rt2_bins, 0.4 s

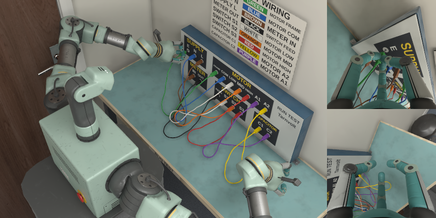R 486 -370 200, 64 -6 -77, -76 6 -64, 29, tips 0 -23 146, 20 12 146, -20 11 146. L 648 325 192, 83 -1 -55, 55 -2 83, 3, tips 0 5 141, 12 -3 144, -10 -3 144. Base. Camera -261 -752 1411, 40 54 -75, 78 -62 -3

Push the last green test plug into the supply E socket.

0 128 128 128 128 128 128 202 128 128 128 128 128 128 128 128 128 138 128 128 128 128 128 210 128 128 128 128 128 128 128 128 128 128 128 128
